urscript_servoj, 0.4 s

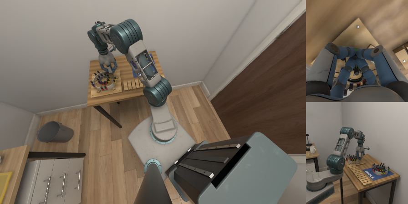R joints 23 -34 32 85 -7 61 -144, 649 43 57, 2 6 -100, -94 33 0, 7, tips 0 -17 157, 11 0 157, 0 9 152, -14 0 156. Torso joints 510. Base. Camera -9 126 650, 37 -27 -89, -59 -81 0
servoj([0.4068, -0.5997, 0.5591, 1.4761, -0.1137, 1.0732, -2.5130])
rq_move(244)
set_thumb([0.000, -0.017, 0.157])
set_index([0.011, 0.000, 0.157])
set_middle([0.000, 0.009, 0.152])
set_ring([-0.014, 0.000, 0.156])
set_torso([0.510])
set_base([0.000, 0.000, 0.0000])

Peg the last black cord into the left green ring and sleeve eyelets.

servoj([0.3994, -0.5853, 0.5743, 1.4486, -0.1190, 1.0853, -2.5138])
rq_move(223)
set_thumb([0.000, -0.019, 0.158])
set_index([0.021, 0.000, 0.158])
set_middle([0.000, 0.020, 0.157])
set_ring([-0.020, 0.000, 0.158])
set_base([0.000, 0.000, -0.0001])
